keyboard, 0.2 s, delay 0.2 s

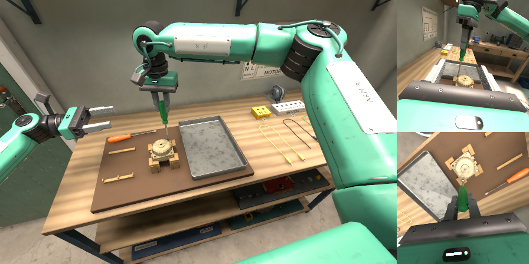R -120 316 462, -1 100 1, -99 -1 12, 21. L -291 324 421, 97 -2 26, 26 0 -97, 75. Base. Camera 583, 0 68 73, 100 0 0

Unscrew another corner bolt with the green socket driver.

R> d1 w1 q24 x21
